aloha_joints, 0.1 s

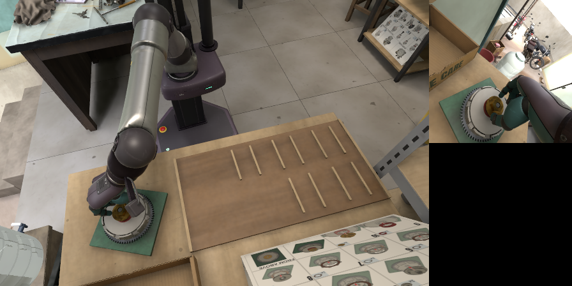R joints 16 43 -1 52 -36 76 79, 644 -276 90, 0 0 -100, 2 -100 0, 24, tips 15 20 124, 15 74 125, 6 43 74, -10 41 66, -22 39 59. Torso joints 475. Camera 911 -68 689, -53 11 -84, 29 95 -6
[0.272, 0.749, -0.017, 0.903, -0.625, 1.321, 1.380, 0.25, 0.015, 0.020, 0.124, 0.015, 0.074, 0.125, 0.006, 0.043, 0.074, -0.010, 0.041, 0.066, -0.022, 0.039, 0.059, 0.475]

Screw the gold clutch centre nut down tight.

[0.319, 0.677, 0.030, 1.022, -0.627, 1.158, 1.223, 0.24, 0.015, 0.020, 0.124, 0.015, 0.074, 0.125, 0.006, 0.043, 0.074, -0.010, 0.041, 0.066, -0.021, 0.040, 0.059, 0.475]
